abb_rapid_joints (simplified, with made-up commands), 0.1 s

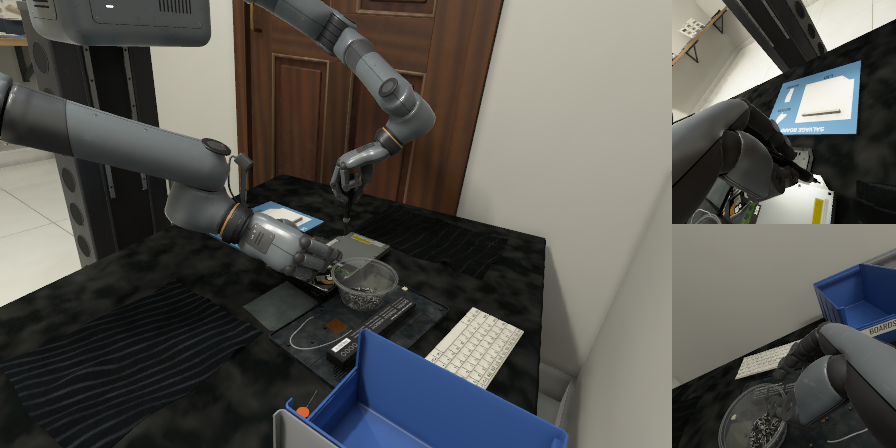R joints 38 44 -74 97 152 33 -16, 552 -1 627, 30 81 -50, 94 -35 1, 8, tips 17 29 123, 25 63 125, 6 44 75, -13 40 66. L joints 32 58 -52 92 103 -87 -111, 424 256 618, -3 -5 -100, 76 65 -6, 8, tips 16 -34 123, 25 -58 124, 6 -59 124, -14 -43 56. Torso joints 527. Base. Camera 883 -468 960, -50 74 -44, 81 59 7
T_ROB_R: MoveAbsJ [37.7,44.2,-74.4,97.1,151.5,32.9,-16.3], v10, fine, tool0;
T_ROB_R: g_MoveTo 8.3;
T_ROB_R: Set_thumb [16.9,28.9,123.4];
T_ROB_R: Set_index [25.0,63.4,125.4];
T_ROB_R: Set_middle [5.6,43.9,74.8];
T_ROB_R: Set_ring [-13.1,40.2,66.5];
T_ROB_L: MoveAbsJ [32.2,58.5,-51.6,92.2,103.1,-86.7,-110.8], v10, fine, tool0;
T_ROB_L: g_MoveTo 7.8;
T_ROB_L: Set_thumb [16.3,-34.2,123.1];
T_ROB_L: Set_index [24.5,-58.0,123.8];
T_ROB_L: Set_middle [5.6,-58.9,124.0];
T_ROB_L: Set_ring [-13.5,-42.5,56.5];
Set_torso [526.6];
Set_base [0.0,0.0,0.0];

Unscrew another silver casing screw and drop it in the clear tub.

T_ROB_R: MoveAbsJ [37.6,44.2,-74.4,97.2,151.4,32.9,-16.3], v10, fine, tool0;
T_ROB_R: Set_thumb [16.2,29.6,124.1];
T_ROB_R: Set_index [24.8,63.5,125.4];
T_ROB_R: Set_middle [5.6,43.9,74.3];
T_ROB_R: Set_ring [-13.2,40.2,66.1];
T_ROB_L: MoveAbsJ [37.9,53.6,-57.6,90.4,96.0,-98.4,-129.1], v300, fine, tool0;
T_ROB_L: g_MoveTo 0.0;
T_ROB_L: Set_thumb [21.3,-69.3,106.1];
T_ROB_L: Set_index [23.5,-38.6,114.9];
T_ROB_L: Set_middle [5.6,-39.6,113.3];
T_ROB_L: Set_ring [-13.4,-42.4,56.6];
Set_base [0.0,0.2,0.0];
